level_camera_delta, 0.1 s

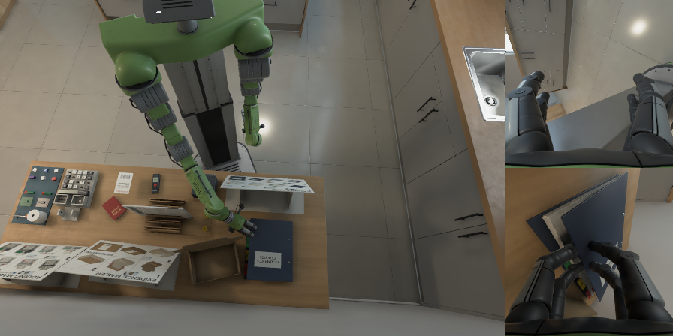R 0 1365 192, 69 65 -33, 61 -76 -23, 2, tips 18 -12 148, 18 7 145, -18 6 145, -18 -9 148. L -31 1501 907, -15 57 81, 17 82 -55, 126, tips 19 74 147, 18 -74 146, -18 -74 147, -18 74 147. Base. Camera 2199, 0 93 36, 100 0 0

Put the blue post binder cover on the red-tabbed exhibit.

R500503500503500504499t500501499i500501500m500501500r500499499 L500500499500500500500t500500500i500500500m500500500r500500500 B500500500
